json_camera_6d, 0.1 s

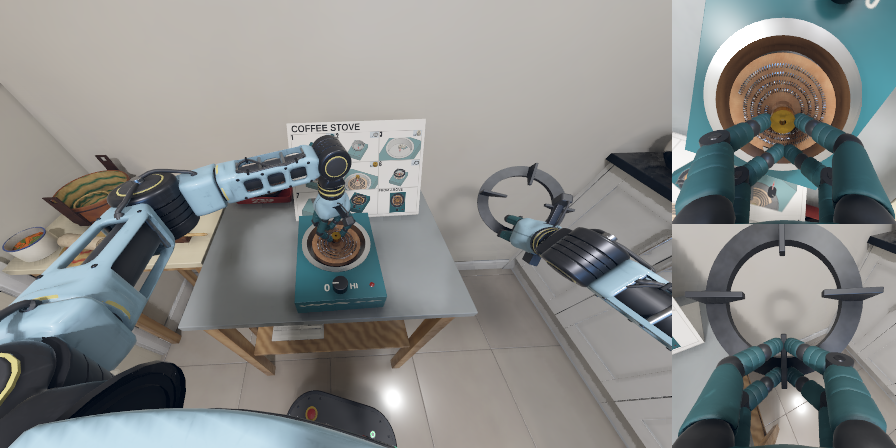R 438 10 541, 32 -18 93, 92 29 -26, 0, tips 18 -7 131, 19 7 130, -19 8 130, -19 -7 130. L -10 18 602, 0 67 74, -89 34 -30, 19, tips 19 16 131, 19 -19 131, -19 -6 130, -19 6 128. Base. Head 14 48. Camera 559, 0 -67 -74
{"right": {"position": [0.438, 0.010, 0.541], "rotation": [0.227, -0.940, -0.256, 0.920, 0.293, -0.261], "gripper": 0.000, "thumb": [0.018, -0.007, 0.131], "index": [0.019, 0.007, 0.130], "middle": [-0.019, 0.008, 0.130], "ring": [-0.019, -0.007, 0.130]}, "left": {"position": [-0.010, 0.018, 0.602], "rotation": [0.452, 0.662, -0.598, -0.892, 0.338, -0.299], "gripper": 0.019, "thumb": [0.019, 0.016, 0.131], "index": [0.019, -0.019, 0.131], "middle": [-0.019, -0.006, 0.130], "ring": [-0.019, 0.006, 0.128]}, "base": [0.000, 0.000, 0.000], "head": [0.245, 0.837]}

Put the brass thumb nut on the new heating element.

{"right": {"position": [0.438, 0.010, 0.540], "rotation": [0.225, -0.938, -0.262, 0.920, 0.293, -0.261], "gripper": 0.000, "thumb": [0.019, 0.023, 0.109], "index": [0.019, -0.036, 0.088], "middle": [-0.019, -0.035, 0.089], "ring": [-0.019, 0.036, 0.090]}, "left": {"position": [0.002, 0.015, 0.604], "rotation": [-0.168, 0.738, -0.654, -0.986, -0.123, 0.114], "gripper": 0.005, "thumb": [0.019, 0.009, 0.128], "index": [0.019, -0.008, 0.127], "middle": [-0.019, 0.003, 0.125], "ring": [-0.019, 0.001, 0.126]}, "base": [0.000, 0.000, 0.000], "head": [0.244, 0.837]}
